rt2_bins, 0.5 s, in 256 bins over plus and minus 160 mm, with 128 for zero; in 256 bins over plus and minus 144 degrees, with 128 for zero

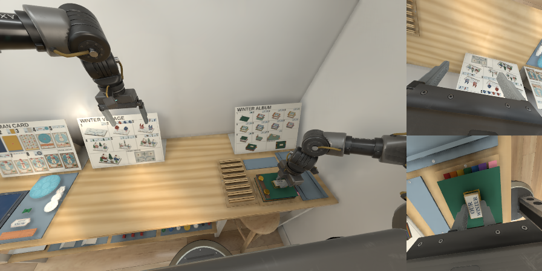R 384 -434 65, 0 0 -100, -100 2 0, 29. L 563 219 379, 0 0 -100, 0 100 0, 110. Base. Camera 131 -11 715, 69 -9 -72, -13 -99 0

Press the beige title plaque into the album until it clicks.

0 128 128 122 128 128 129 255 128 128 128 128 128 128 0 128 128 128
